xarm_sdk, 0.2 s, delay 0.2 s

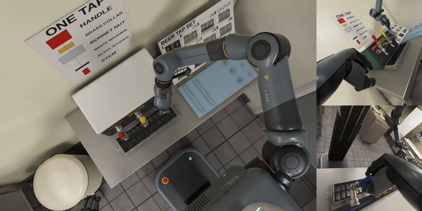R 456 -114 1062, 1 1 -100, -70 71 0, 23, tips 17 25 124, 25 65 124, 6 64 125, -13 40 67. L 330 370 976, 37 -39 -84, -61 59 -53, 22, tips 17 -27 123, 25 -66 124, 6 -66 125, -14 -66 121. Base. Camera 316 44 2107, 15 -13 -98, -65 -76 0
right.set_servo_cartesian([456.2, -114.2, 1061.8, -179.8, 0.8, -135.6])
right.set_gripper_position(202)
right.move_thumb(17.0, 25.0, 123.7)
right.move_index(25.2, 65.1, 124.5)
right.move_middle(5.6, 63.5, 124.6)
right.move_ring(-13.1, 40.1, 67.2)
left.set_servo_cartesian([330.4, 370.3, 976.4, -147.7, -0.9, -134.8])
left.set_gripper_position(195)
left.move_thumb(16.5, -27.4, 123.2)
left.move_index(25.2, -65.9, 124.5)
left.move_middle(5.6, -65.8, 124.9)
left.move_ring(-14.3, -66.2, 121.0)
base.move(0.0, 0.0, 0.0)

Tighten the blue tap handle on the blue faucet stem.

right.set_servo_cartesian([457.8, -113.0, 1061.6, -179.9, 0.5, -131.2])
right.set_gripper_position(29)
right.move_thumb(18.0, 35.3, 121.7)
right.move_index(25.1, 61.3, 123.6)
right.move_middle(5.6, 59.5, 122.7)
right.move_ring(-13.1, 40.1, 64.1)
left.set_servo_cartesian([330.4, 371.2, 976.2, -147.6, -0.9, -134.8])
left.set_gripper_position(196)
left.move_thumb(16.8, -26.8, 122.9)
left.move_index(24.8, -66.0, 124.4)
left.move_middle(5.6, -65.6, 124.7)
left.move_ring(-14.0, -65.9, 121.0)
